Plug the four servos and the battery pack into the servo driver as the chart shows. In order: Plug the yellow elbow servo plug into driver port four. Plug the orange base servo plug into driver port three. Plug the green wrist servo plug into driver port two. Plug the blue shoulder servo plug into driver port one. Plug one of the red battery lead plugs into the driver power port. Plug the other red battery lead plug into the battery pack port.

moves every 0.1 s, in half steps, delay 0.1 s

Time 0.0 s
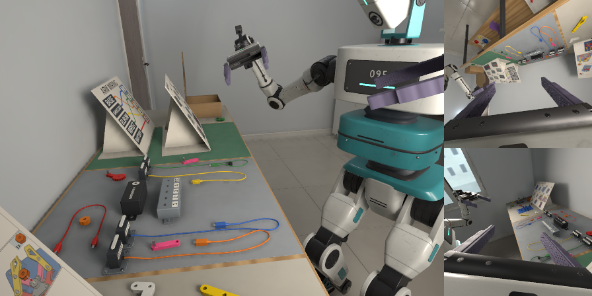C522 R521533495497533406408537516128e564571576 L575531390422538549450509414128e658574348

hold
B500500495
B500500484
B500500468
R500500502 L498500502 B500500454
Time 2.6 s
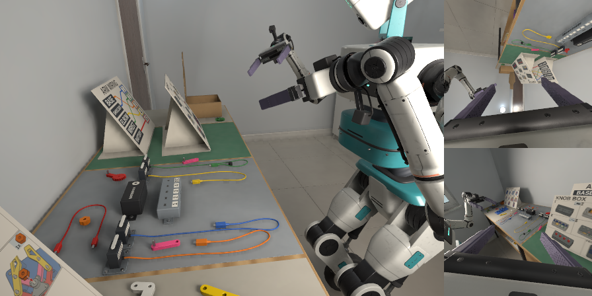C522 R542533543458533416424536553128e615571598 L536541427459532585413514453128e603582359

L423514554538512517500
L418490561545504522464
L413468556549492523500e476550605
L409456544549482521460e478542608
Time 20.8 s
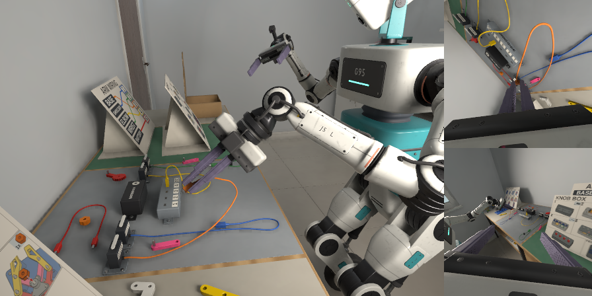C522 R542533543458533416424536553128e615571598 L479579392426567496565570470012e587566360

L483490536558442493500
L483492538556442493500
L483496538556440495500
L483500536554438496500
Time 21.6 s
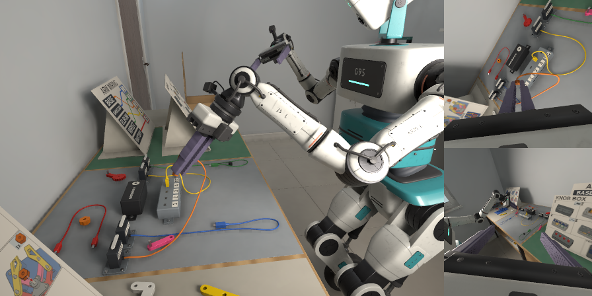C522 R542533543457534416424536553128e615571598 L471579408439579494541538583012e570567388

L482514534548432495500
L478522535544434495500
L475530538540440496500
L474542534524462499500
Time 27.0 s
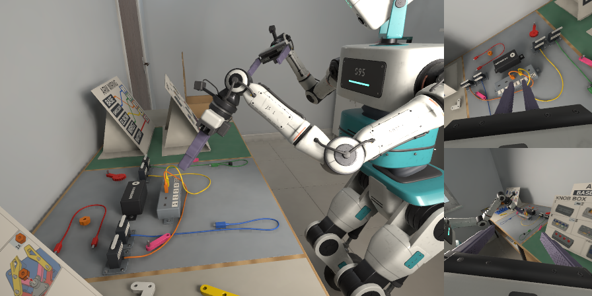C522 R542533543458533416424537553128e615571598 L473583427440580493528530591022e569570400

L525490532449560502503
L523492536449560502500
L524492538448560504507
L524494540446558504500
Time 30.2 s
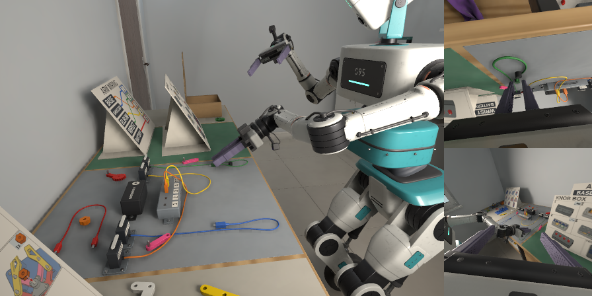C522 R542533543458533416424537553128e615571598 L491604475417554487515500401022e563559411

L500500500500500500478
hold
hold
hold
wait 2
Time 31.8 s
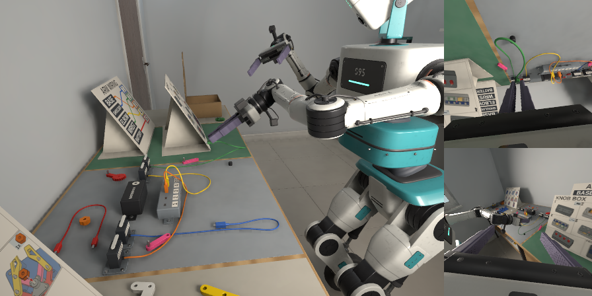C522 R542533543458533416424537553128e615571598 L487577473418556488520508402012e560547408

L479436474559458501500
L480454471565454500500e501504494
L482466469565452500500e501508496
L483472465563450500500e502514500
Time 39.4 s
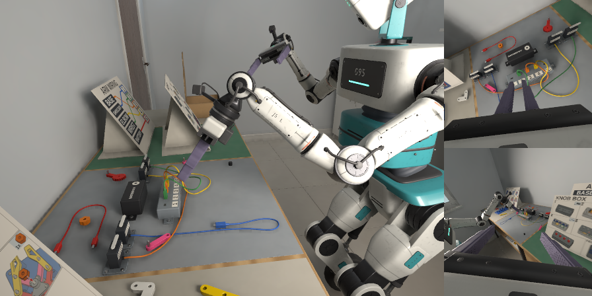C522 R542533543458533416423537553128e615571598 L475583410441580494523525594022e572573392

L524488489450564504500
L526490489452562503504
L528490486450560504500
L528492484448560504506
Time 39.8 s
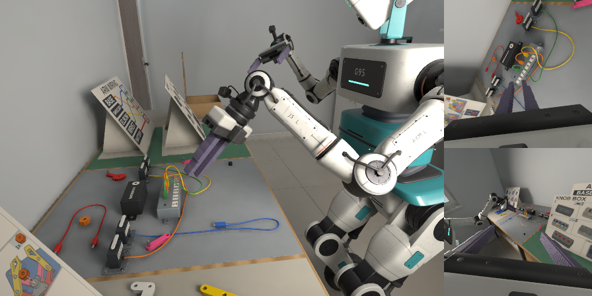C522 R542533543458533416423537553128e615571598 L481580408435575493559557557023e577573379

L527496482448560504500
L527498482448558504504
L529500482446556504500
L529500482444556505500
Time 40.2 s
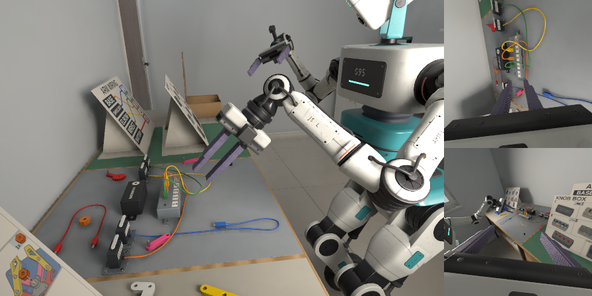C522 R542533543458533416424537553128e615571598 L488580404429570493570572499032e585571366

L529502480442556503500
L528506478442554503504
L526508479442552505500
L526512479440550504500
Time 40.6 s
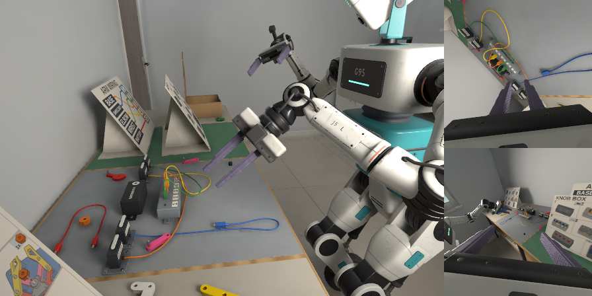C522 R542533543458533416424537553128e615571598 L494581399423563493554559441036e594567354

L524514479438548504500
L522516479438548504500
L522524477440546504500
L522530475442542505500
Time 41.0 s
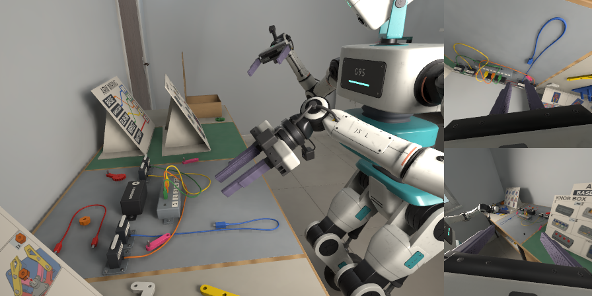C522 R542533543458533416424537553128e615571598 L499585394418557493524522405036e605561345

L518544478458530502500
L510552480476518501500
L501548485490508500500
L497538493
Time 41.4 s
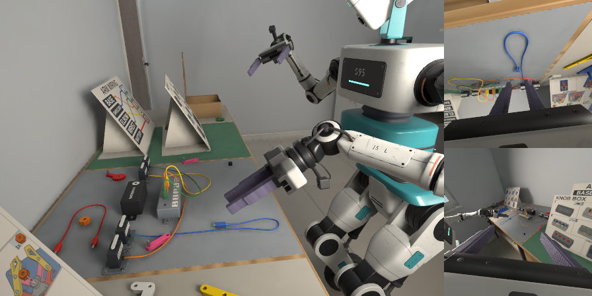C522 R542533543458533416424537553128e615571598 L502595390416554493508500400036e612561342

L498520498
hold
hold
L490504500498500500486
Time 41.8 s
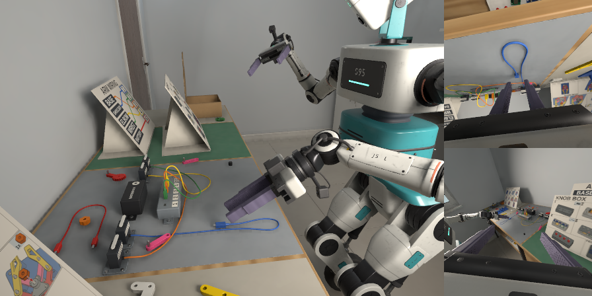C522 R542533543458533416424537553128e615571598 L502598390416555494508500400036e612562342

L480512500
L478518500
L482520500
L488520500
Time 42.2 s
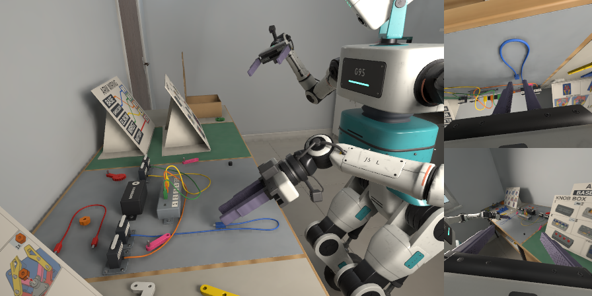C522 R542533543458533416424537553128e615571598 L497601390416554493508499400022e609564344

L496516501
L500508500
hold
hold
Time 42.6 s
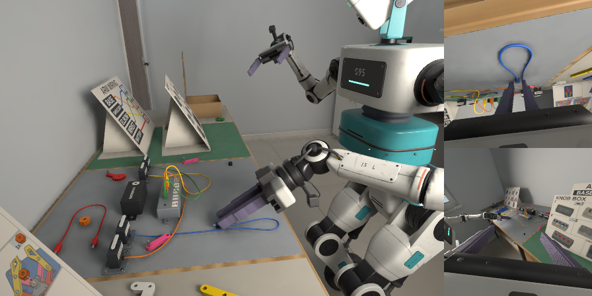C522 R542533543458533416424537553128e615571598 L496603390416554493508499400022e609565345

L500500500500500500478
hold
hold
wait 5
L500484500
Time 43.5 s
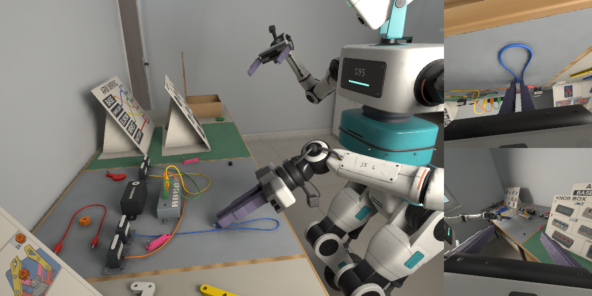C522 R542533543458533416424537553128e615571598 L496603390416554493508499400012e609565345

L498464502
L493446503504498499500
L489438504510492500500
L483438509532478498500
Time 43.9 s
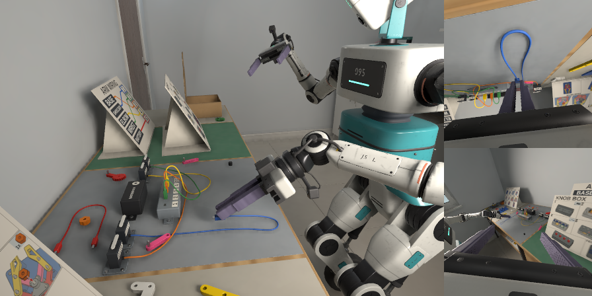C522 R542533543458533416424537553128e615571598 L495594390416554493509502400012e607562344

L480446512554464496500
L480460510562454496500
L482470510564450496500
L482476510564450496500
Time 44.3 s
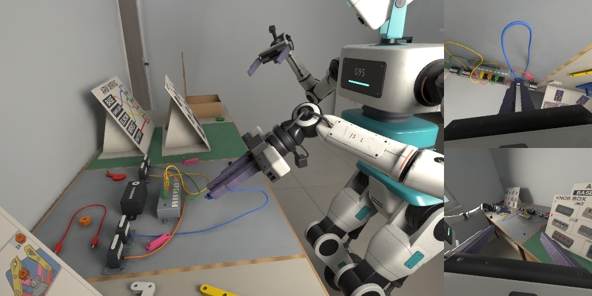C522 R542533543458533416424537553128e615571598 L491584393420560493537540416012e598564350

L480480510562450496500
L480484510560448494500
L480486512560446494500
L478488512558444497500
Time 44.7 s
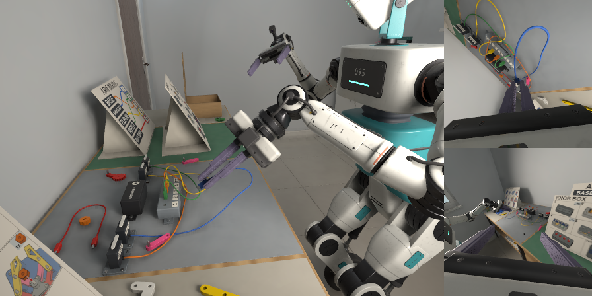C522 R542533543458533416424537553128e615571598 L487579395426567493564568464012e589567358

L476490511556442497500
L476494511556442495500
L476498511556440495500
L476500511554440496500
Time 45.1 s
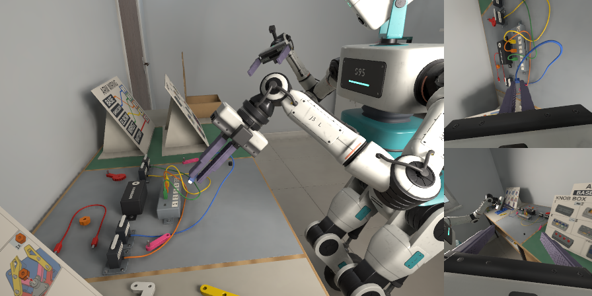C522 R542533543458533416424536553128e615571598 L482578398432573493569567527012e580569370

L476502511552438496500
L478504510552438496500
L478508510550436496500
L476510511550434496500
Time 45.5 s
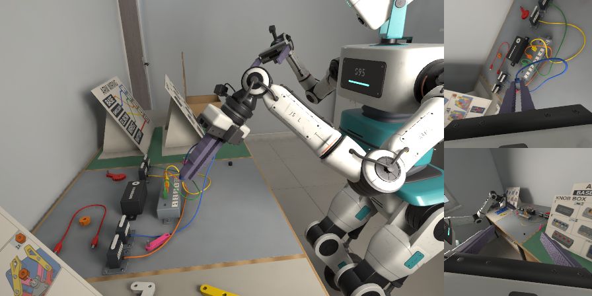C522 R542533543457533416424536553128e615571598 L476579400438578493545543579012e574569382

L476514511548434495500
L473522509544436495500
L467530510538442497500
L467542510524464499500
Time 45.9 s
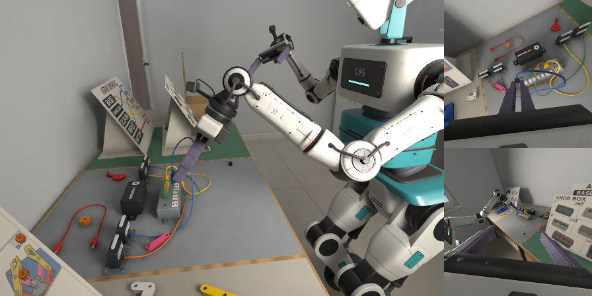C522 R542533543457533416424536553128e615571598 L470583402445583493500508600012e568567393

L471548508510486500500
L478542504502496502500
L488530500
L496516499
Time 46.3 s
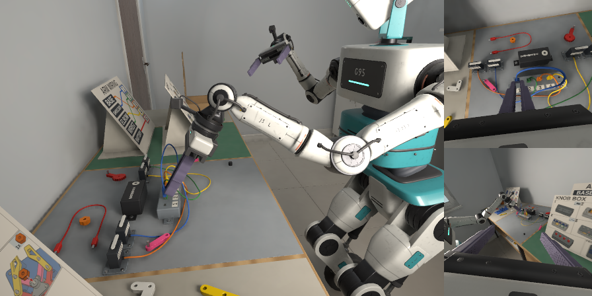C522 R542533543458533416424537553128e615571598 L465592404446584493488500599012e568568396

hold
hold
hold
hold
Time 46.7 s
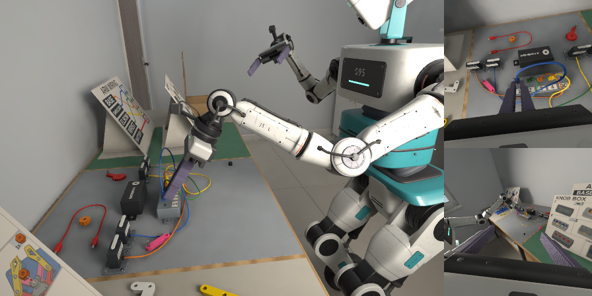C522 R542533543458533416424537553128e615571598 L464593404446584493488501599012e568568396

hold
L500504502
L500510502502502500500
L500512502
